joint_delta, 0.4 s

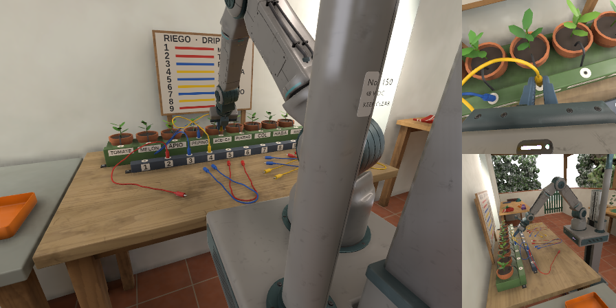R joints -21 37 -20 106 0 -4 16, 709 24 118, 69 -10 -72, -14 -99 1, 13. Torso joints 508. Base. Camera -228 299 367, 88 -30 -36, -32 -95 1

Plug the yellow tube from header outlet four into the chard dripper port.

R502507502501501493501487 B500500500
